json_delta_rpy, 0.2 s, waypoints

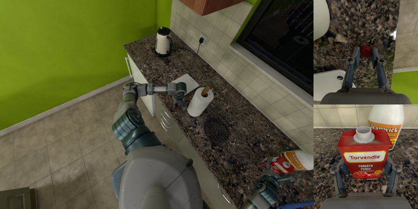R 598 -362 65, 96 1 -28, 1 -100 0, 73. L 410 308 17, 0 -1 -100, -95 31 0, 26. Base. Camera 26 52 854, 28 37 -89, 80 -60 0

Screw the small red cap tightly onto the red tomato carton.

{"right": {"position": {"x": 0.1, "y": -0.1, "z": -0.3}, "grip": 0.72}, "left": {"position": {"x": 0.0, "y": -0.2, "z": -0.4}, "rotation": {"roll": 0.1, "pitch": -0.1, "yaw": 0.0}, "grip": 0.20}, "base": {"forward": 0.1, "left": 0.1, "turn_left": 0.0}}
